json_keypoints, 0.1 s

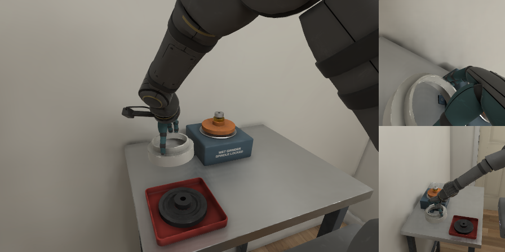R 546 133 86, 5 -3 -100, 86 -50 5, 81, tips 12 -18 99, 18 94 102, 3 93 104. Base. Camera 25 270 374, 85 -33 -41, -35 -94 2
{"arm": {"points": [540.7, 136.4, 205.9, 502.8, 158.6, 83.4, 589.6, 108.1, 88.7], "thumb": [12.5, -18.4, 99.4], "index": [18.3, 94.0, 102.2], "middle": [3.1, 92.7, 104.3]}, "base": [0.0, 0.0, 0.000]}

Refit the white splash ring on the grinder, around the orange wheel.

{"arm": {"points": [545.9, 115.6, 251.8, 508.8, 139.6, 129.3, 594.6, 87.2, 134.5], "thumb": [11.3, -5.6, 103.5], "index": [17.2, 80.6, 106.8], "middle": [3.3, 85.1, 105.6]}, "base": [0.0, 0.1, 0.000]}
